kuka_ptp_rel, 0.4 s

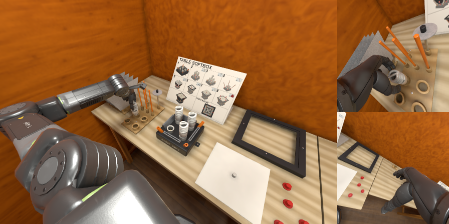R joints 101 59 -52 119 -96 109 -125, 391 -256 1213, 0 0 -100, 100 0 0, 96, tips 15 -12 123, 21 106 124, 4 106 125, -13 107 122, -28 104 102. L joints 118 111 -122 108 47 -66 62, 307 632 907, 0 0 -100, -58 -81 0, 54, tips 15 -12 125, 24 -81 125, 7 -82 125, -10 -40 66, -22 -39 60. Torso joints 301. Base. Head 46 42. Camera 64 62 1397, 49 53 -69, 72 -69 -2

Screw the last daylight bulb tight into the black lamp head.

L: PTP_REL {A1 -0.02, A2 -0.34, A3 -0.22, A4 -0.14, A5 -0.03, A6 0.11, A7 0.32}
L: GRIP(54.2)
